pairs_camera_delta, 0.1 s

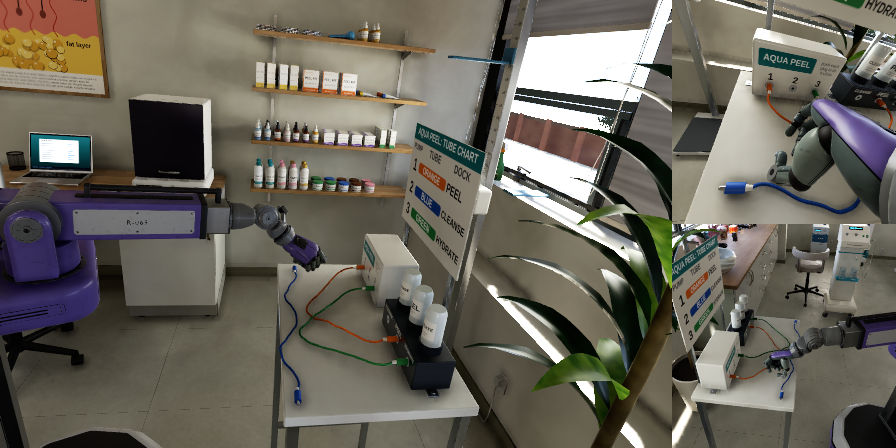R -82 129 1262, 3 71 71, 96 17 -21, 11, tips 17 27 104, 18 69 105, 7 36 86, -8 31 78, -18 32 71. Base. Camera 1523, 9 -93 -37

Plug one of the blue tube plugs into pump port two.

position x=-23 y=+0 z=+13 rotation rx=+0.9 ry=-8.8 rz=-3.5 grip=+1 thumb thumb_x=+0 thumb_y=+0 thumb_z=+0 index index_x=+0 index_y=+0 index_z=+0 middle middle_x=+0 middle_y=+0 middle_z=+0 ring ring_x=+0 ring_y=+0 ring_z=+0 little little_x=+0 little_y=+1 little_z=+0
